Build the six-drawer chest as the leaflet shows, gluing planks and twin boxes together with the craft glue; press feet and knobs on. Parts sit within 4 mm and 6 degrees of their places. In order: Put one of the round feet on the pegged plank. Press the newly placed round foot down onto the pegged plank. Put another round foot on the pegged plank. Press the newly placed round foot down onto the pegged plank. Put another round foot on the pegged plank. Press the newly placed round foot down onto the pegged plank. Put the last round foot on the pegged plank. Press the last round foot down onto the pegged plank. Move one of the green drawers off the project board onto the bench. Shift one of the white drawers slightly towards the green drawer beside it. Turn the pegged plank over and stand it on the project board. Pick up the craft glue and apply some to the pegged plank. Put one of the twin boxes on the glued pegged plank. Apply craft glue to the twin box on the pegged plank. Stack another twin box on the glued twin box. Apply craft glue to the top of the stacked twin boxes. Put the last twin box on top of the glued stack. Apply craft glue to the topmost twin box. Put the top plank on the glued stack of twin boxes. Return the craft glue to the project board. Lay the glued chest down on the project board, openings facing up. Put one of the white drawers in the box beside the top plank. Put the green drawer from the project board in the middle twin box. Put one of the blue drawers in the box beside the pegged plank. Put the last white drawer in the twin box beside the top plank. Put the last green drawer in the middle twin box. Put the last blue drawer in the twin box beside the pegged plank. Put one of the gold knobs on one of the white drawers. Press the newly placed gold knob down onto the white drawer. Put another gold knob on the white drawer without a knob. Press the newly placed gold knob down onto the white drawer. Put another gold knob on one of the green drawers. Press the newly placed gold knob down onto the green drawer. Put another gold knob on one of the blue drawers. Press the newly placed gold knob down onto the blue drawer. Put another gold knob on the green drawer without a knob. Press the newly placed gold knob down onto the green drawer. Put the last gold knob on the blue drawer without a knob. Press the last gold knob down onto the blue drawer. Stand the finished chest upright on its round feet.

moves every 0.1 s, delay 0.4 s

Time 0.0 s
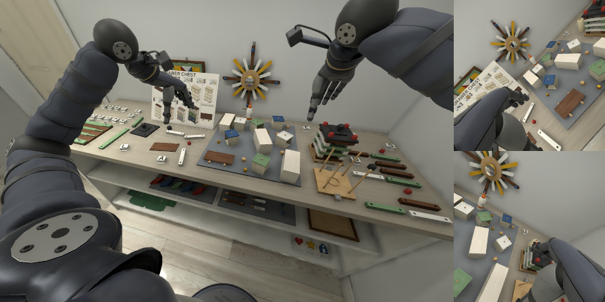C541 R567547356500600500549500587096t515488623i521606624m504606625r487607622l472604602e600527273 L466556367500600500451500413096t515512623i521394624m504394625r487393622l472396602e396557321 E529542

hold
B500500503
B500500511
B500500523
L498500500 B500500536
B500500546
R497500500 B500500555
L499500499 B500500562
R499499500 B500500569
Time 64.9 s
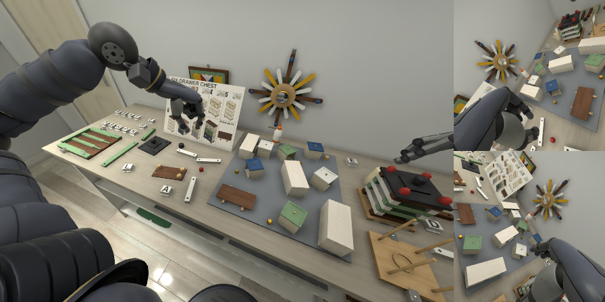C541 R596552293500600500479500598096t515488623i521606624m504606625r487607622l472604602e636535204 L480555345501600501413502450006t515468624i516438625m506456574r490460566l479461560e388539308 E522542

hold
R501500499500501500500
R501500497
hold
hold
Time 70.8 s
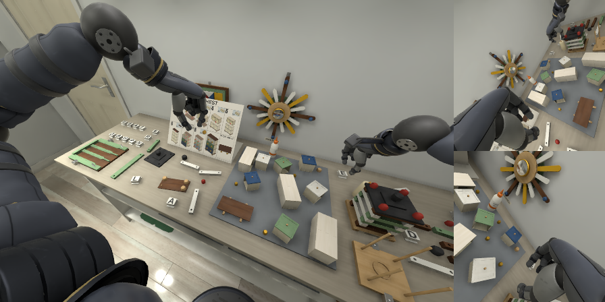C541 R607594342514599495514503599017t515522624i516566625m506543574r490540565l479539559e631533245 L482552342500600501415501447006t515468624i516438625m506456574r490460566l479461560e390534309 E522542

R509537544500509495500
R507533540500508496500
R505525530501506497500
R504516519501504498500
R503506509
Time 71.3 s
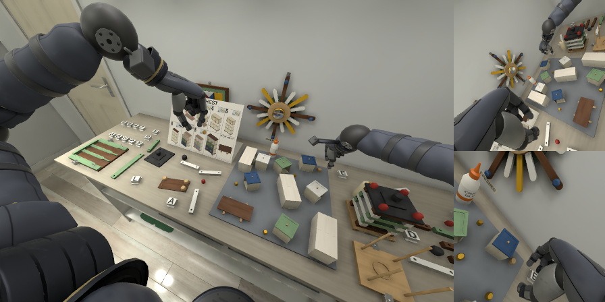C541 R612614366521597491531502595020t515522624i515571626m506543575r490540566l479539559e618543270 L482552342500600501415501447006t515468624i516438625m506456574r490460566l479461560e390534309 E522542

R501501503
hold
hold
R503510499
R506521498e498510502
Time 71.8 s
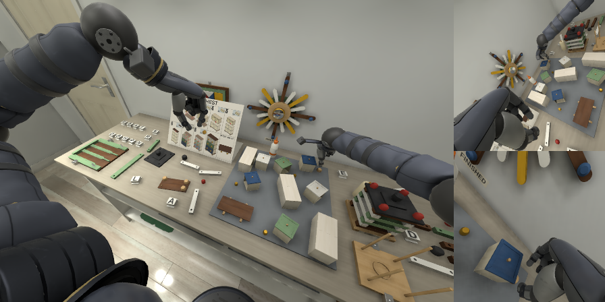C541 R614624378523597489538501592020t515522624i515571626m506543575r490540566l479539559e604554283 L482552342500600501415501447006t515468624i516438625m506456574r490460566l479461560e390534309 E522542

R507525497e498511500
R506521498
R505518498
R503514498
R502508499
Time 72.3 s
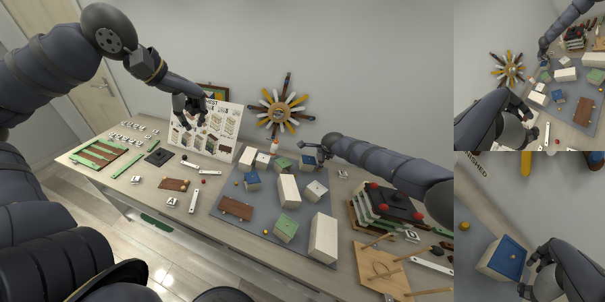C541 R616630377524597490538501592020t515522624i515571626m506543575r490540566l479539559e603556283 L482552342500600500415501447006t515468624i516438625m506456574r490460566l479461560e390534309 E522542

hold
hold
Rt500505500i500495500
Rt500506500i500494500
R500500500i500494500
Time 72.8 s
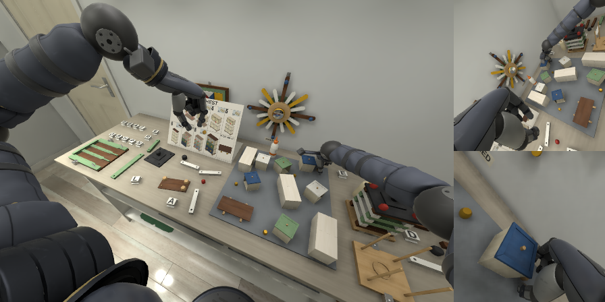C541 R618637377524597490538500592020t515522624i515571626m506543575r490540566l479539559e603562283 L482552342500600500415501447006t515468624i516438625m506456574r490460566l479461560e390534309 E522542

Rt500505500i500494500
Rt499504500i500494500
Rt499504500i500493500
Rt500503499i500495498m500500499r500500499
Rt501508498i501491497m500500497r500500497l500500498
Rt502510497
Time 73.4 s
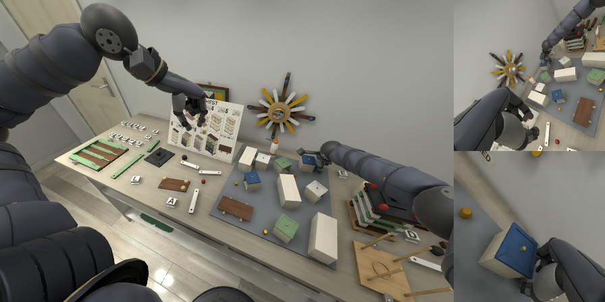C541 R618637377524597490538500592010t515528624i515564626m506543575r490540566l479539559e602562283 L482552342500600500415501447006t515468624i516438625m506456574r490460566l479461560e390534309 E522542

Rt502511497i502491497m500500497r500500497l501500497
Rm500500497r500500497
Rm500500497r500500497l501501498
Rm500500497r500500497l500500498
R500498500
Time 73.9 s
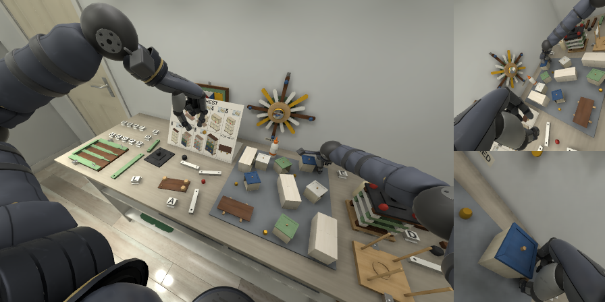C541 R618637377524597490538500592008t515529625i515561626m506544572r490540564l478539558e602562283 L482552342500600500415501447006t515468624i516438625m506456574r490460566l479461560e390534309 E522542

R499489499m500500497r500500497l500500498
R499477497
R497466493m500500497r500501498l500501498
R495459487e518468488 Le500500500
R493453482t501509498m500500497r499501499l500501498e519464485
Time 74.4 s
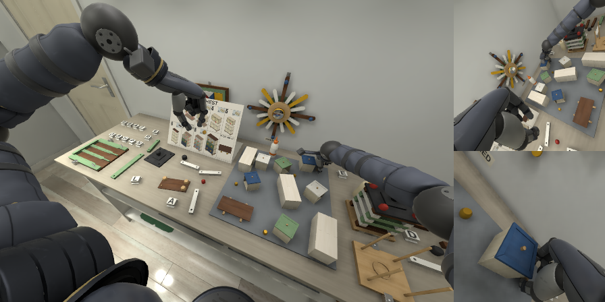C541 R618637377524597490538501592008t516530624i516562626m506544568r490540560l479540554e602562283 L482552342500600500415501447006t515468624i516438625m506456574r490460566l479461560e390534309 E522542

R492450479e519465481
R491451479m500501498r500501499l500501499e516467480
R492456481e511471484
R494467486
R496479491r499502499
